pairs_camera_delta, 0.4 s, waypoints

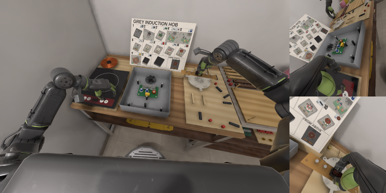R 350 -154 620, 0 61 80, 29 -76 58, 14, tips 14 33 124, 23 62 125, 5 62 125, -10 43 56, -22 42 51. L -204 0 546, 2 55 84, -83 47 -29, 37, tips 15 -21 124, 23 -73 125, 7 -72 125, -10 -40 66, -22 -39 60. Base. Head 3 55. Camera 555, 0 -57 -82

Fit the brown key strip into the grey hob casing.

R: position x=-131 y=+61 z=-44 rotation rx=-0.4 ry=-1.8 rz=-1.8 grip=-14 thumb thumb_x=+3 thumb_y=+29 thumb_z=-12 index index_x=-2 index_y=-16 index_z=-6 middle middle_x=+0 middle_y=-15 middle_z=-7 ring ring_x=+0 ring_y=-1 ring_z=+0 little little_x=+0 little_y=+0 little_z=+0 | L: position x=-1 y=+0 z=+1 grip=+1 thumb thumb_x=+0 thumb_y=+0 thumb_z=+0 index index_x=+0 index_y=-1 index_z=+0 middle middle_x=+0 middle_y=+0 middle_z=+0 ring ring_x=+0 ring_y=+0 ring_z=+0 little little_x=+0 little_y=+0 little_z=+0 | base forward=+0 left=+0 turn_left=+0.0
